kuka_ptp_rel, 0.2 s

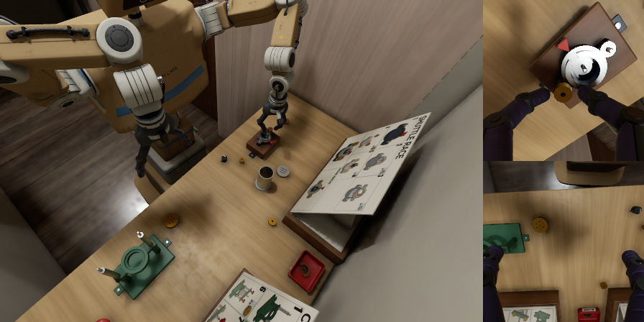R joints 146 15 -116 96 -76 50 75, 368 -176 285, 0 0 -100, 0 100 0, 126, tips 0 -74 146, 0 74 147. L joints 122 29 -127 106 -62 18 -141, 398 256 86, 0 0 -100, -57 -82 0, 30, tips 0 24 147, 0 -22 146. Torso joints 440. Base. Camera 736 -298 832, -35 41 -85, 70 71 6

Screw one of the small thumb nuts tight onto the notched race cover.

L: PTP_REL {A1 -0.11, A2 0.04, A3 -0.03, A4 0.08, A5 0.06, A6 -0.15, A7 0.03}
L: GRIP(27.2)
